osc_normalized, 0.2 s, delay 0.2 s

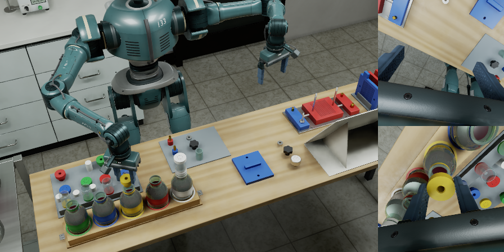R 579 -226 1007, 0 0 -100, -55 -83 0, 40. L 371 420 1119, 1 0 -100, 29 -96 1, 110. Base. Camera 1576 -302 2169, -69 22 -69, 33 94 -3

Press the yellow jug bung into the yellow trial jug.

[0.001, 0.002, -0.059, 0.000, 0.000, 0.000, 0.42, 0.000, 0.000, 0.000, 0.000, 0.000, 0.000, -1.00, 0.000, 0.000, 0.000]
